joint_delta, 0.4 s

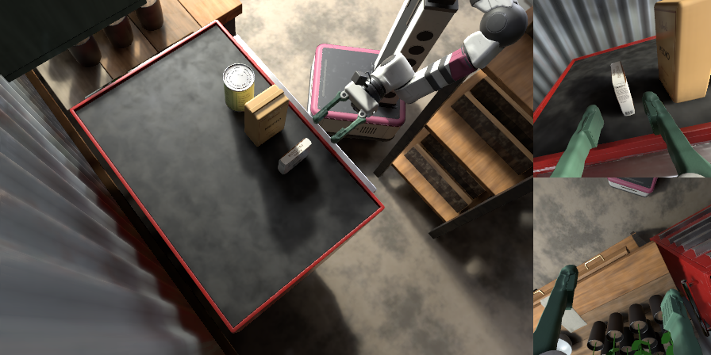R joints 96 1 26 -160 115 -154, 541 29 239, 0 0 -100, 0 100 0, 100. L joints -57 71 97 -58 -44 -28, 240 636 70, 68 68 -27, 71 -71 0, 50. Torso joints 845. Camera 372 1112 1030, 0 -33 -95, -99 -11 4

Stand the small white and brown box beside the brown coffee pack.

R497500506500503501500 L494499505495492504500
